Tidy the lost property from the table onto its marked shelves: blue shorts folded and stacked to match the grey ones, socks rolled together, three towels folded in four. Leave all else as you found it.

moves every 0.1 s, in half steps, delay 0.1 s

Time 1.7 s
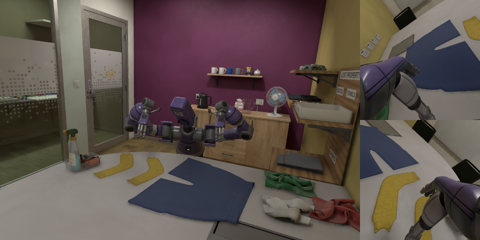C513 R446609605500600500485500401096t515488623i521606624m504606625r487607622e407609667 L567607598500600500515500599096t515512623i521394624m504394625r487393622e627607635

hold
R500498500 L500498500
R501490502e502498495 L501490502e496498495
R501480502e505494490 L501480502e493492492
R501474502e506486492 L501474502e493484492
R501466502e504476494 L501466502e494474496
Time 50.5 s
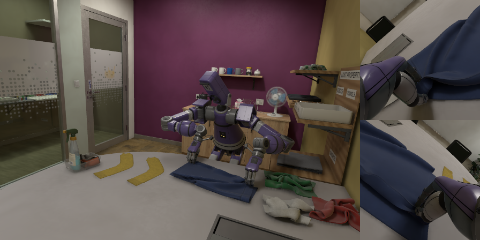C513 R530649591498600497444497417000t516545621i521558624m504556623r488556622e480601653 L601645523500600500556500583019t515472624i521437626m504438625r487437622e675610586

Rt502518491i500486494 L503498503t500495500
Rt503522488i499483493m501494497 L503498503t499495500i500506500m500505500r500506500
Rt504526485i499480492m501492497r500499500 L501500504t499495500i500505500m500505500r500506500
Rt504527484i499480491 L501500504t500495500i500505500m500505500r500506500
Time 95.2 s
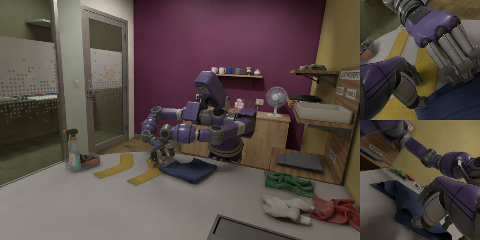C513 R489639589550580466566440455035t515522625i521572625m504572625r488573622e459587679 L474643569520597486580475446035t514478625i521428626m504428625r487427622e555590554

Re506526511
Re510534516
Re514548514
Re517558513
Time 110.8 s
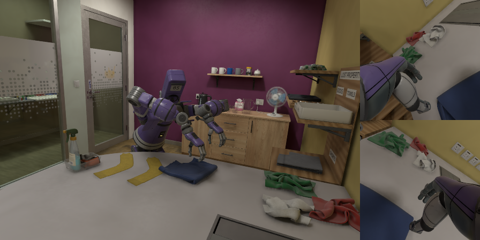C513 R527616533496600503582505443056t515511625i521583625m504582625r487583622e440540560 L561611577501600500419501558056t515489625i521418626m504417625r488416622e583563655

hold
hold
R499500498498500501500
R493494492496502501500
R481486483496502501500
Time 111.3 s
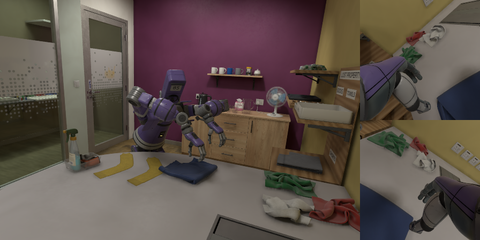C513 R527616533496600503582505443056t515511625i521583625m504582625r487583622e440540560 L561611577501600500419501558056t515489625i521418626m504417625r488416622e583563655

R469476473494504500500
R455468463489506500500
R444460454485508501500
R431456450485510499500e443488518
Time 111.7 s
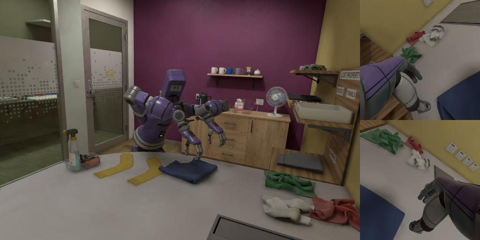C513 R520611527496600498580502440056t515511625i521583625m504582625r487583622e434539561 L561611577501600500419501558056t515489625i521418626m504417625r488416622e583563655

R423452449485510499500e434490523
R412450450483512500500e426498524
R405452453483512500500e420506526
R400456457485512499500e418514527
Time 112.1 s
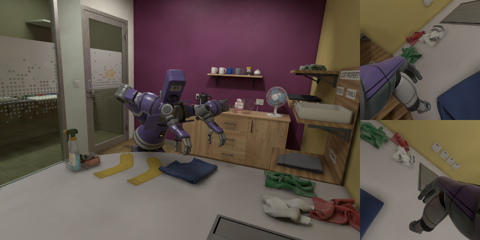C513 R504601516496599486575494434056t515511625i521583625m504582625r487583622e419538566 L561611577501600500419501558056t515489625i521418626m504417625r488416622e583563655

R400464463487512498500e418524527
R405472470489510498500
R410482479490508497500
R418492484490506497500
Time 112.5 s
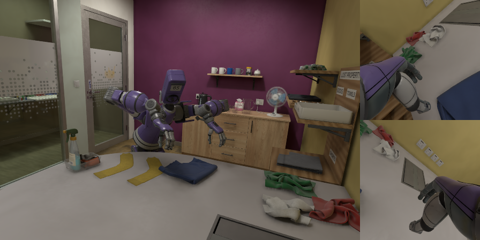C513 R483593508497597476569485429056t515511625i521583625m504582625r487583622e401543572 L561611577501600500419501558056t515489625i521418626m504417625r488416622e583563655

R433504490492504496500
R447514495498504494500e452570508
R462526501502502495500e465582497
R478538504509502495500e476586492
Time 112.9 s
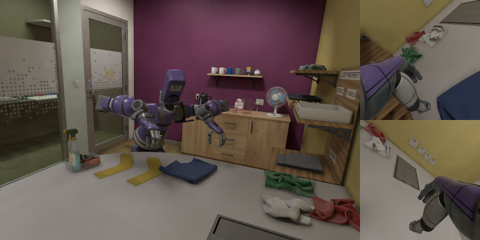C513 R468593505500596472566479428056t515511625i521583625m504582625r487583622e387558575 L561611577501600500419501558056t515489625i521418626m504417625r488416622e583563655

R494550508513500495500e495586480
R511556513518498498500e508582474
R528558520521494499500e521578469
R542552523521492499500e530572466
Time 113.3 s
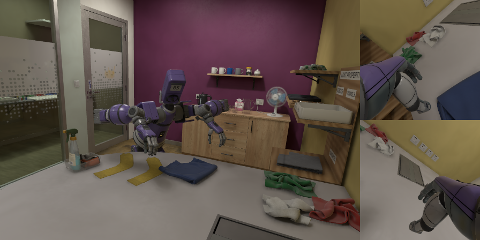C513 R466603507504598481565483426056t515511625i521583625m504582625r487583622e385576572 L561611577501600500419501558056t515489625i521418626m504417625r488416622e583562655

R552546528520490502500e544562461
R558536532518486504500e550546461
R559528534515484505500e549536466
R556518531511484507500e547528471
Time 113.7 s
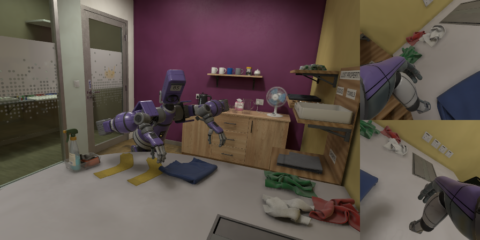C513 R477613514504600495571494430056t515511625i521583625m504582625r487583622e393589564 L561611577501600500419501558056t515489625i521418626m504417625r488416622e583563655

R550512529507484508500e546520473
R545508526505486507500e543512476
R538504523504490505500e536506481
R527500516502492506500e527502486
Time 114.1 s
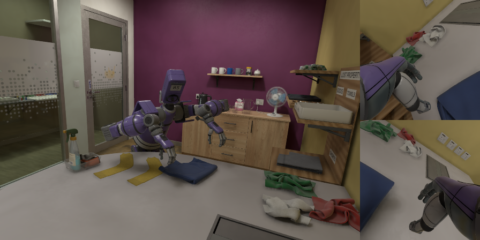C513 R488616520499600502579502439056t515511625i521583625m504582625r487583622e403593558 L561611577501600500418501558056t515489625i521418626m504417625r488416622e583563655

R519500512501494504500e519498489
R511500507501496502500e509500495
hold
hold
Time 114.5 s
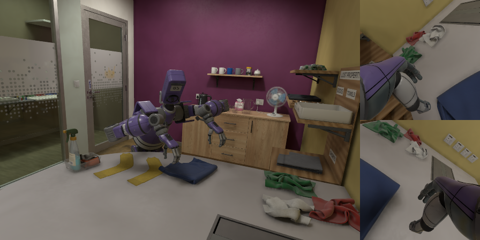C513 R492616523496600503582505442056t515511625i521583625m504582625r487583622e408594556 L561611577501600500419501558056t515489625i521418626m504417625r488416622e583563654

hold
R528512507 L497518492501500502500
R556526514501502502500i500499500 L493536486501500504500r500501500
R570534518 L492544484504498505500
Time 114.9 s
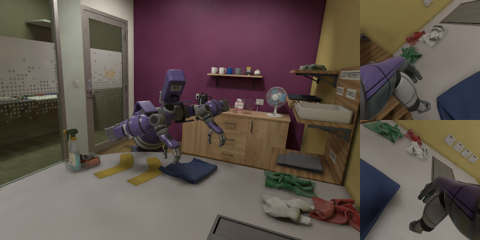C513 R494617524496600503582505442056t515511625i521583625m504582625r487583622e409594555 L560612576500600500419500558056t515489625i521418626m504417625r488416622e583563654

R570532518503502501500t500501500r500499500 L492542484t501499500m500501500
R570532518 L492542484503498503500
R569532516500502500500 L492542484502500506500
R570534518501502502500m500499500 L492542484502500506500i500501500e494520483
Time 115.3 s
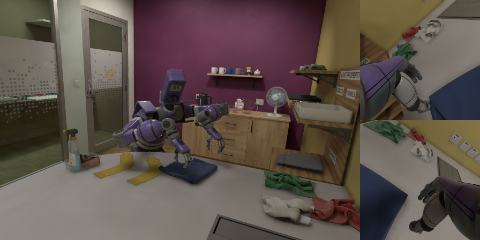C513 R509624527494600505581507441056t515511625i521582625m504582625r487583622e423600551 L558621573497600503418496557055t515488625i521418626m504418625r488417622e581568649

R568532518 L490542482501498504500i499500500r500501500e491516480
R568532518500502500500i500499500 L491542482501498504500i500501500
R563530516500502500500 L493540486503500503500
R542518511 L495526491
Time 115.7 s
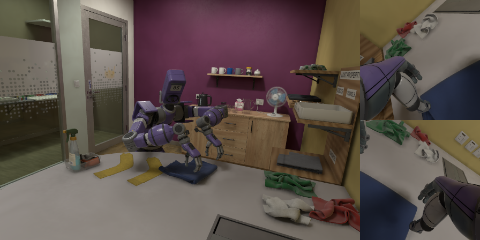C513 R524631531493600505580509440055t515512625i521582625m504582625r487582622e436605550 L556630569494600504418493556055t515488625i521418626m504418625r488418622e580573645

R514506504
hold
hold
R502510499501500502500t500502500i500499500m500498500r500498500 L504510499501500502500t500498500i500502500m500502500r500502500
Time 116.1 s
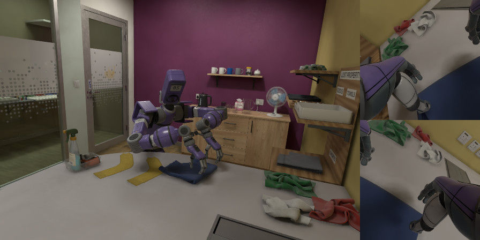C513 R529634532493600506580509440054t515512625i521581625m504582625r487582622e441606550 L555634568493600505418491556054t515488625i521419626m504418625r488418622e579575644

R504520501t500505500i500497500r500496500 L506520498501500504500t500495500i500503500r500503500
R507524502503500503500t500502500i500498500m500498500r500498500 L506524498t500498500i500502500m500502500r500502500
R506524500t500505500i500497500m500498500r500497500 L503522497501500504500t500496500i500503500m500502500r500503500
R506524500501500504500t501513498i500492499m500495499 L503524497t500488498i500508499m500505499
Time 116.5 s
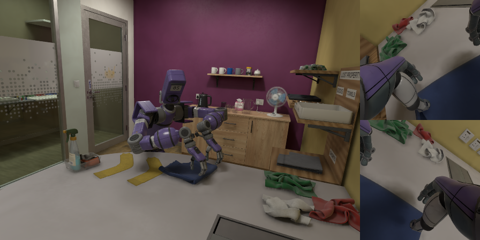C513 R530637532492599507579511440049t515515625i521579625m504580625r487580622e442607551 L556637568492599506418490556049t515485625i521421626m504420626r488420622e579577644

R506524500t500503500i500496500m500496500r500496500 L505524496503500503500t500497500i500504500m500504500r500504500
R507522502501500502500t500505499i500496500m500497500 L506522498t500495499i500504499
R507522502503500501500t499496501i500502501 L504522499501500502500t500504500i500498500
R504518501503500501500 L502520499t500503500e500504500
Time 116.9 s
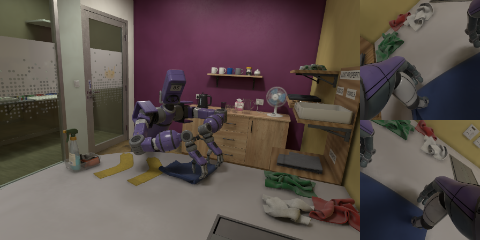C513 R531642532490599508579513440038t515521624i521574625m504575625r487576622e444609551 L557642567489599508418487556038t515479624i521426625m504424625r488424622e579580643

R500516500 L502516499
R500514500 L500512500500500500500
R500514500 L500514500
R500514500 L500516500
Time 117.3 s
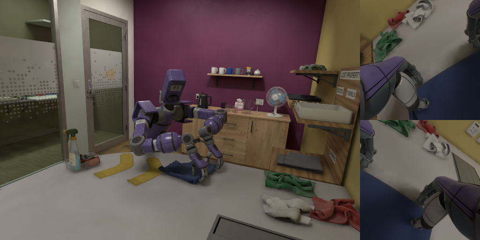C513 R532645532489599509579514440041t515519625i521575626m504575625r487576622e445610552 L557646567489599508418486556042t515481624i521425625m504424625r488425622e579581643

R500516500e496500499 L500516500
R500514500 L500514500
R500512500t500502500i500498500m500498500r500498500 L500512500t500498500i500502500m500503500r500502500
R498508501t500505499i500497499m500499500r500494500 L498508501t500497500i500501500m500502500r500505500
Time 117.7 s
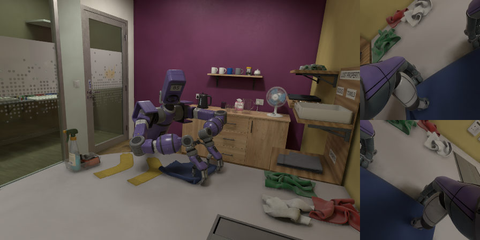C513 R532648532489599509579514440041t515519625i521575626m504575625r487576622e444611552 L557649567489599508418486556042t515481624i521425625m504424625r488425622e579583643

R496504501t500503500i500497500m500498500r500497500 L496502501t500489499i500506500m500503499r500505500
R496502501t500504500i500498500m500499500r500495500 L497500503t500497500i500503500m500503500r500502500
R496502501t501513497i500493499m500496499 L497500503t501489498i500506499m500504499r500503500
R496502501t502526492i500485496m500492498r500496500 Lt502476493i499513497m500509498r500504500
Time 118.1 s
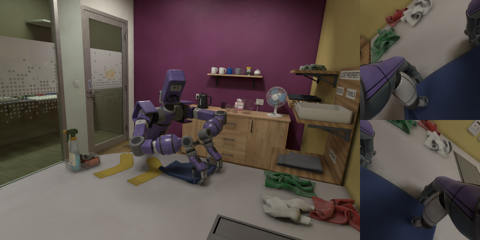C513 R531649533489599509579514440035t515522624i521572626m504573625r487571622e444611552 L557650568489599508418486556033t515476624i521429625m504428625r488429622e579584643

R497502503t504536486i500479494m501489497r500497500 L498502501t504464486i499520494m500512496
R497502503t504530487i499482494m501490497r500497500 L496502501t503470487i499518494m500511497r500504500
R496502501t502522490i499485495m500491498r500496500 L497500503t502481491i500515495m501509498r500505500
R496504501t502518492r500495500 L497500503t501485494i500514496r500505500
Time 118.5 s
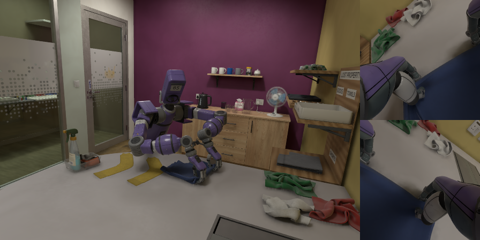C513 R531649533489599509579514440005t517543619i521562623m505565623r487567622e443611552 L556650568489599508418486556004t517457619i520438623m504437623r488433622e579584643

R494504502 L497502503r500505500
R495504504t502518492i500484495m500493498r500496500 L495502504t501485494m500507498r500505500
R495504504500500500500t502519491i500483495m501492498 Lm500508498
R494504502t502520490i500482494m501492498r500497499 L496500501499500498500r500503499
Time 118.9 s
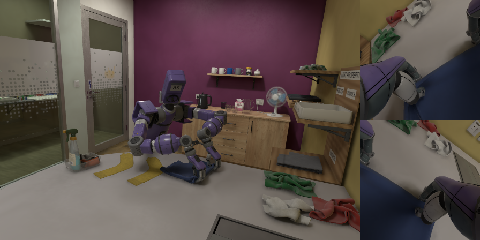C513 R530649534490599509579513440004t517543620i520562624m504563623r487562622e442611552 L556649568489599508418486556003t518457620i521438624m505439624r488439622e579583643

R494504502498500501500t502523488i499481493m501491497r500497499 L494500502t501481491i499517494m500509497r500503499
R495504504497500499500t502524487i499480492m500490497r500497499 Lt502478488i499519493m500510496
R495504504t502525487i498479492r500497500 L497500503499500498500t502476487i499520492m500510496
R494504502t502526486m500490496r500497500 L495500504t502474487i499521492m500511496r500502500
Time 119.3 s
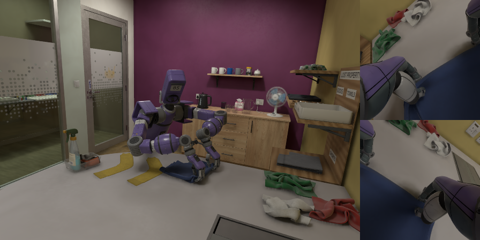C513 R529648534490599507579512440003t517543620i522561624m504562624r487560622e441611552 L555649569490599507418487556002t518457620i521439624m504440624r488442622e579583643

R495502504500500500500t502527485i498478491m500490496 Lt502474486r500502500
R494502502499500498500m501489496r500497500 L496500501499500498500i498522491m501511495r500503500
R496502501t504527485 L496500501t502472485i497523491m501512495r500503500
hold
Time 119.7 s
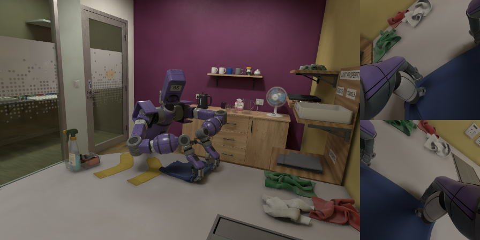C513 R529648535492599506580511440002t516543621i516560624m503560624r487558622e439612552 L554649569491599506418489556002t519457621i524439625m504441625r488443622e579583643

R498504501t504528485i504478491 L498502501m500513495r500503499
Lt499470483
Rr500498499 Lt499469483m500512495r500503499
Ri504477491m501489496 Lm501512495r500502500
Rt503528484
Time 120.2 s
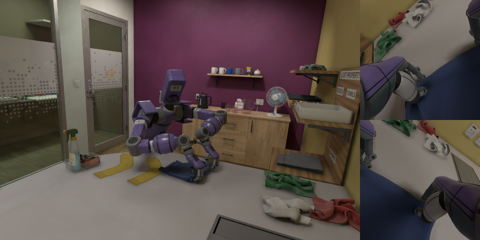C513 R528648535492599506580510440002t517543621i516561625m504560624r487557622e439612552 L554648570491599506418489556001t521459622i529442625m504443625r487446622e579583643

Lt499468483i490521491r500502500
Rt503529484i504476490r501498500 Lm500513494
Li491523490
Lt500468482i493525489r500502500
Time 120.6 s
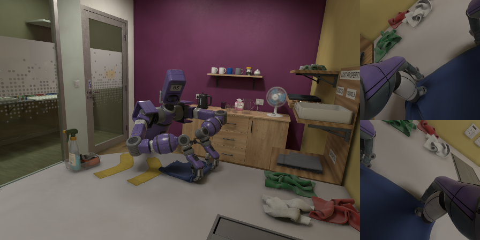C513 R528648535492599506580510440002t517543621i516560625m504559625r487556622e439612552 L554648569491599506418489556001t520457622i526440626m504443625r487448622e579583643

Rm500489495r500498499
Rt503530484 Li500527488
hold
Lm502512494
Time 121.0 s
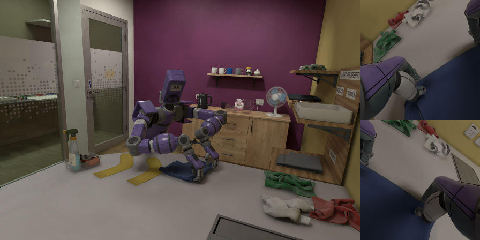C513 R528648535492599506580510440001t517543621i516560625m503559625r487555622e439612552 L554649569491599506418489556000t520456622i521439626m503444625r487449622e579583643

Rt504530483m502488495r500498500
Ri504475490
R498496501 L498494501497500499500m500513494
R496486501499500498500 L497484503
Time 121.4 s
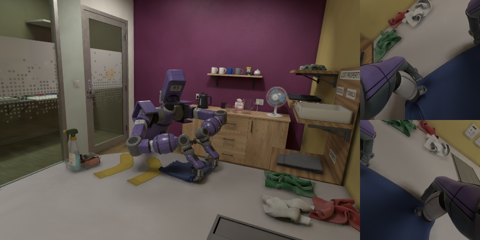C513 R528648535492599506580510440002t518543622i519561626m505559625r487555623e439612552 L554648570491599506418489556000t522456622i523439626m505444625r487449622e579583643

R497480503t502531482i499474488r500498499 L497478503499500496500
R497478503497500497500m500488494 L497476503
R497476503 L496476501497500499500e501482502
R497474503499500496500 L497474503497500497500e497478499
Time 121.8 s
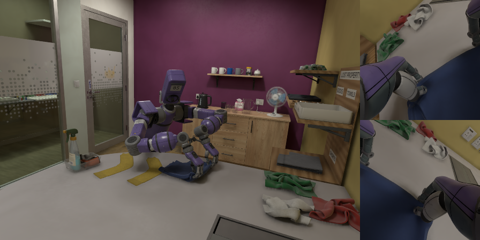C513 R528644536494600505580508440001t520543622i521560626m505559625r487554622e438611552 L553644570493600505418491556000t521457622i523440626m503445625r487449622e579581643

R495464504495500493500 L495464504495500493500
R495450504492502488500 L493452505493500487500
R494442506489502487500r501498500 L496444506490500484500
R494440506488500485500 L496440506490498484500
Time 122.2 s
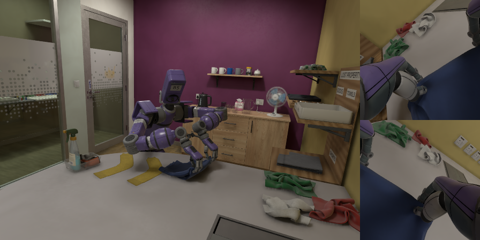C513 R527635536500600500580500439001t520543622i521560626m505559625r487554622e435608552 L552635571500600500418500557000t521457622i523440626m503445625r487449622e579576644

R493444505490500484500 L496442506490498484500e493466498
R495444504490500484500 L493442505490500484500e494462500
R496442506489500487500 L493444505490500484500e492462501
R496440506489500487500 L495444504490500484500e492462503
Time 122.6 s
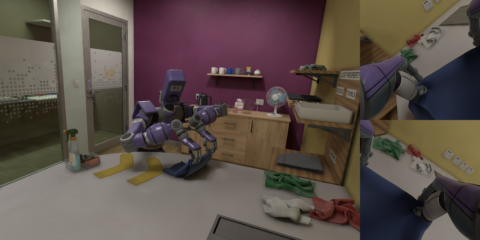C513 R526623537511599492579486440001t520543622i521560626m505559625r488553622e431606551 L552623572511599492418513556000t521456622i523440626m503445625r487449622e578569644

R497444503491500486500 L499444503491500486500
R501444497491500486500e492482496 L502444499491500486500
R505442496491500486500e496480495 L503442497491500486500
R506444498492500488500 L505442496492500488500
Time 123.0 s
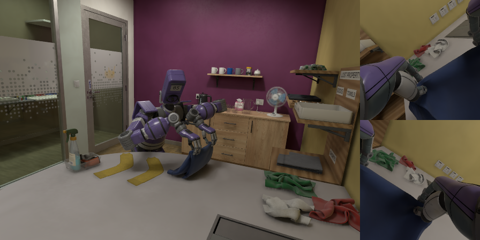C513 R526610537521597485577474441001t520543622i522560626m505559625r488553622e429602550 L552610572522596485420526554000t522456622i523440626m503445626r487449622e576561644

R505444496490500489500 L505444496493500487500
R505442496490500489500 L505444496493500486500
R505444496491500486500 L505444496491500486500e489468506
R505442496491500486500 L505440496491500486500r500501500e491466510
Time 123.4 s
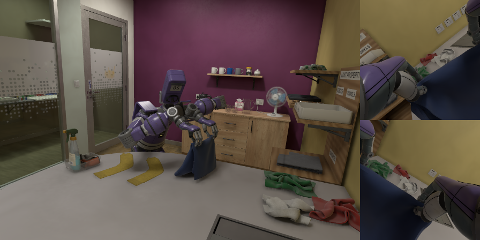C513 R528598536529593478574463444001t520543622i522560626m505559625r488553622e430599549 L553598571531593480423537552000t522456622i523440626m503445626r487449622e574556645

R505442496492500488500i498474488 L505442496492500488500e491470510
R505444496492500488500 L505444496492500488500e491472510
R505442496489500487500 L505442496491500486500
R505442496489500487500 L505444496491500486500
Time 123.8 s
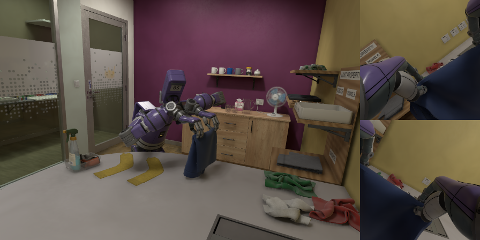C513 R529585535538588472570453447001t520543622i521561626m505559625r488553622e431596549 L555585570539588474427547550000t522456622i523439626m503445626r487450622e572549647

R505442496491500486500 L505444496491500486500t499468482
R505444496492500488500 L505444496491500486500
R502462499493500492500 L501460497
R500484500 L500484500497500497500t499468481i497528488
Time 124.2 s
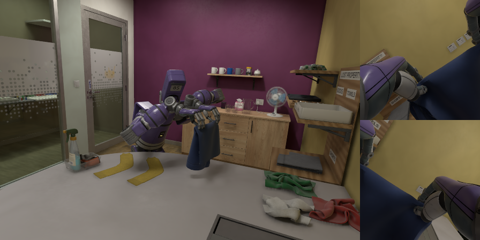C513 R530573534545582466566443450001t520544622i521561626m505559625r488553622e433593548 L556573568547582468432557547000t522456622i523439626m503445626r487450622e570544649

Rm500487494 Lm502513493
hold
R500500500 Lr500501499
hold
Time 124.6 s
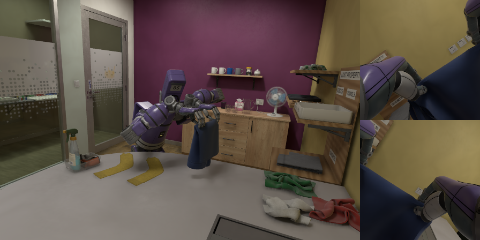C513 R531572534546582465565443451001t520544622i521561626m504559625r488553622e434593548 L556573568547582468432557546000t521456622i519440626m505446625r487450622e570543649

hold
hold
L500498500
hold
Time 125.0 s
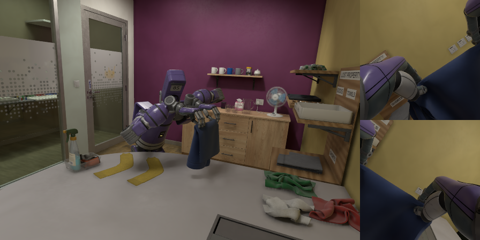C513 R531573534546582465565443451001t519544622i521561626m504558625r488553622e434593548 L556573568547582468432557546000t521456622i519440626m505446625r487451621e570544649

hold
hold
hold
hold
